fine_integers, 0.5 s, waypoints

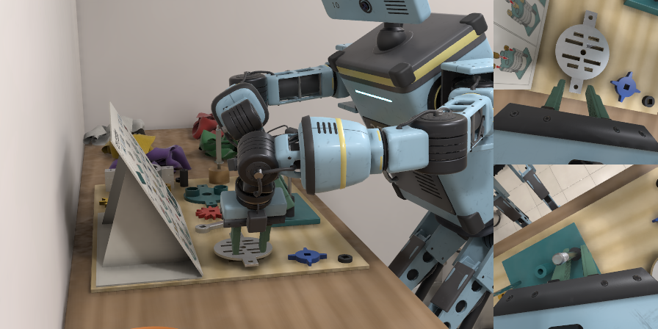R 430 95 62, -45 20 -87, 41 91 -1, 20. L 601 310 57, -7 -42 -91, -99 15 0, 40. Base. Camera 1023 1486 536, -33 -91 -25, -94 34 -1
42964,9484,6168,-5556,-25780,-1368,1990,60053,31014,5676,18137,-21093,3955,3992,0,0,0

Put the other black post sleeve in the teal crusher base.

42908,9499,6789,-5551,-25795,-1351,3090,59973,30997,5653,18134,-21096,3956,3992,11,19,5
